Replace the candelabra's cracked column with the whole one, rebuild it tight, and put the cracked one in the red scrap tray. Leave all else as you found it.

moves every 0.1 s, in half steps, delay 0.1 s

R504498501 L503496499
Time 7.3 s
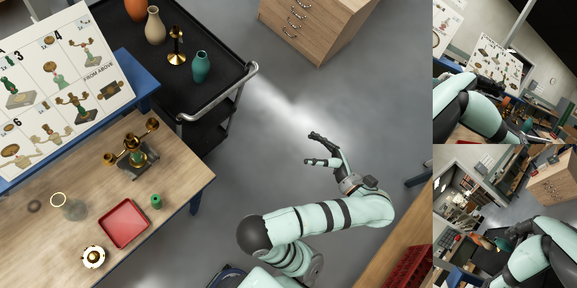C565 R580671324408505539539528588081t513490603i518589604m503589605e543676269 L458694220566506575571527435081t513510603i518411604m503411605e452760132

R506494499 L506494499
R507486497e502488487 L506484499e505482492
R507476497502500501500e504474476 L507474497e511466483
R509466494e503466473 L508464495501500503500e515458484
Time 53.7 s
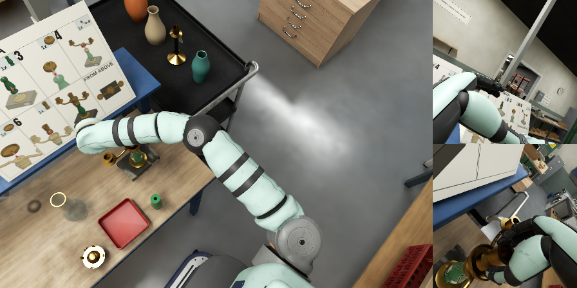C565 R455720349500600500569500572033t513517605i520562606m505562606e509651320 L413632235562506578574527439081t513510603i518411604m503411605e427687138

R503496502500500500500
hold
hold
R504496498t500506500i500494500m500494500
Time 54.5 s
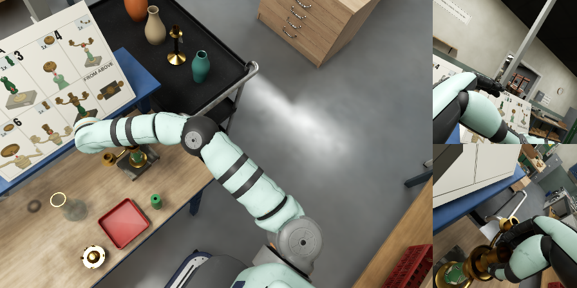C565 R456720349500600500569500572022t513522605i521557606m505557606e509651320 L414632235562506578574527439081t513510603i518411604m503411605e427687138

Rt500502499i499497499m500498499
Rt501508497i499495498m499497497
Rt501513496i499492498m499495497
hold
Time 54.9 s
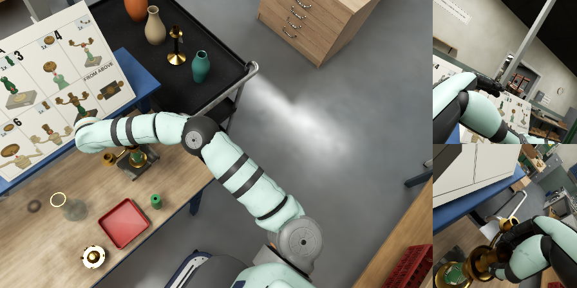C565 R456720349500600500569500572020t513523604i520555605m505555605e509651320 L414632235562506578574527439081t513510603i518411604m503411605e427687138

hold
Rt502511497i499493498
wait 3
R503496499500492500500
R503496499500476500500
R504496501499452502500
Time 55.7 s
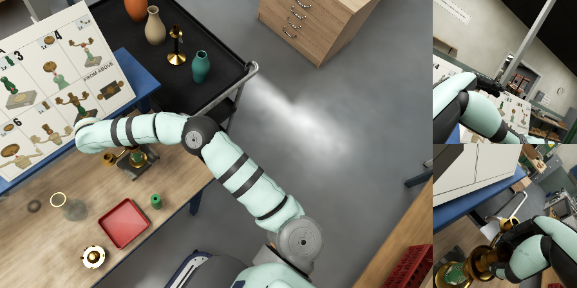C565 R456720349501600500567500574019t513524604i520555605m505555605e509650320 L414632235562506578574527439081t513510603i518411604m503411605e427687138

R504496501499422502500t501512497i499492498m500494498
R503496502500402500500
R502496501500396500500t501515496i499491498m500494498
R503496499499396502500t501517495i498491497m500493497
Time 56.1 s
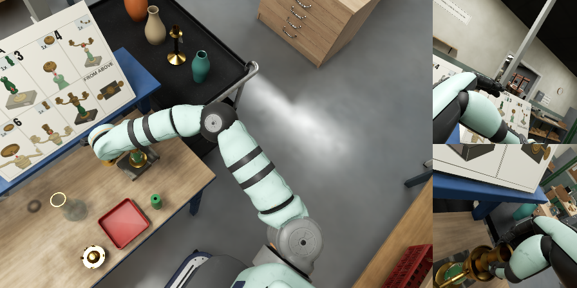C565 R456720349501600500519500598018t514524604i520555605m505554605e520647329 L414632235562506578574527439081t513510603i518411604m503411605e427687138

R503496499499396502500
R502496501499396502500
R503496499499396502500t500516495
R503496499499398502500e559518519
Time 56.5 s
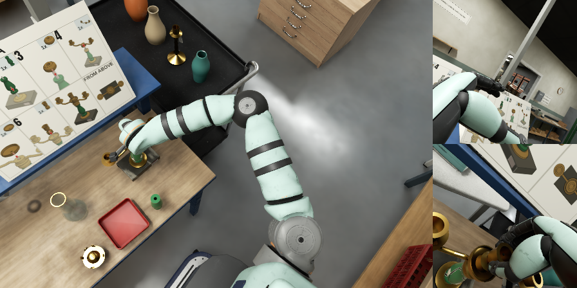C565 R456720349501600500436501576018t514524604i520555605m504554605e543652340 L414632236562506578574527439081t513510603i518411604m503411605e427687138

R503498499499400502500
R502496501499402502500e530540512
R502496501499404502500
R502496501499402502500
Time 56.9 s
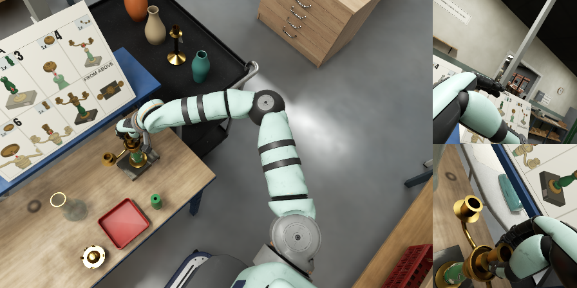C565 R456720349501600501401501511018t514524604i520555605m504554605e550659343 L414632235562506578574527439081t513510603i518411604m503411605e427687138

R502496501497398501500
R500498500497396501500
R501496498497396501500e408556473
R501496498497398501500t498515495e386550455
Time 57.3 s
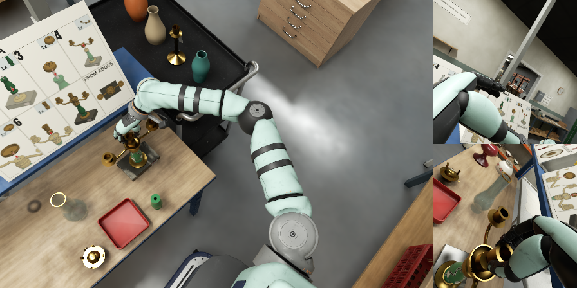C565 R456720349500600501416501446018t515524604i520555605m504554605e543669342 L414632235562506578574527439081t513510603i518411604m503411605e427687138

R501496498498414499500
R502498497499436497500e390502435
R503498495499464497500
Rt497515495i499489497
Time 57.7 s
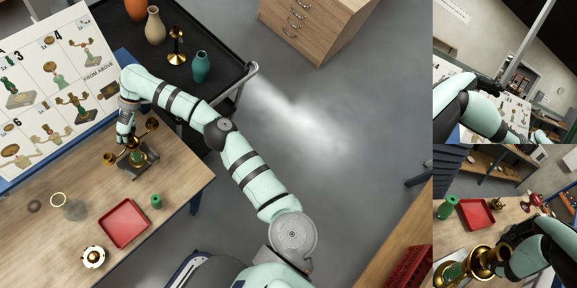C565 R455720350499600501464500407018t515525604i520556605m504554605e521675331 L414632235562506578574527439081t513510603i518411604m503411605e427687138

hold
R505498496500500500500
hold
hold
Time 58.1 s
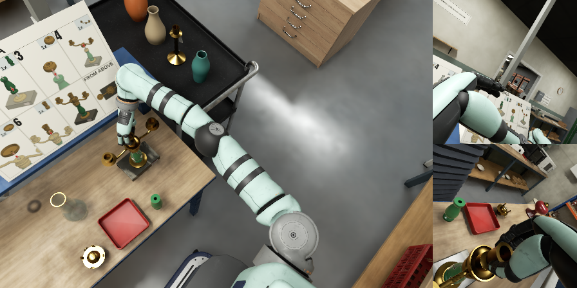C565 R456720350500600500470500405017t513525604i521555605m505554605e518675329 L414632235562506578574527439081t513510603i518411604m503411605e427687138

R502498497498502499500t498511497i499494499m500495499
R502498497498508499500t499503499i500498499m500499499
R502498497500528500500t500499500i500501500m500501500e543526526
R504498498500550500500t500499500i500502500m500502500
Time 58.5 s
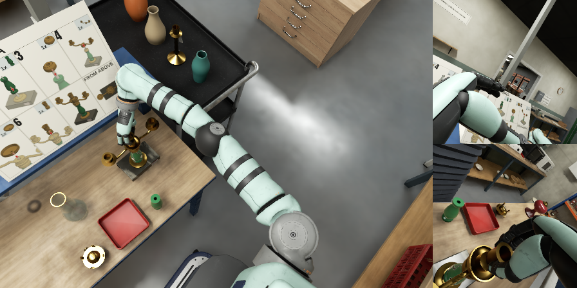C565 R455720349501600500464500407019t513523604i521555605m505554605e522677332 L414632235562506578574527439081t513510603i518411604m503411605e427687138

R504496501500574500500t500499500i500503500m500503500
R504498501499592502500t501499500i500503500m500503500
R506498499499600502500t501496500i500505500m500505500
R505496496499602502500i499504500
